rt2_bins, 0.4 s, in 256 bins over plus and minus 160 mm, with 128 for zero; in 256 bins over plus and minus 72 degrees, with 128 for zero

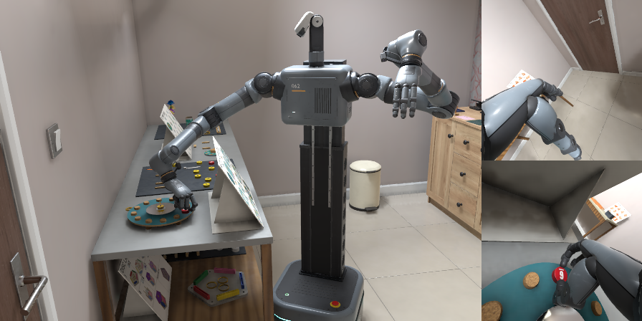R 534 -409 30, 1 -1 -100, 29 96 -1, 13, tips 17 25 107, 26 66 108, 6 45 64, -13 42 57. L 472 378 452, 0 0 -100, -100 0 0, 96, tips 17 13 122, 29 -106 123, 6 -107 125, -18 -107 121. Base. Camera 1896 461 736, -87 -39 -30, -40 92 -5

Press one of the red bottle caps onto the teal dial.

0 128 128 140 128 128 128 216 125 112 134 129 145 136 128 128 128 128 128 128 128 128 128 128 128 128 0 128 128 128 128 128 128 128 128 128 128 128 128 128 128 128
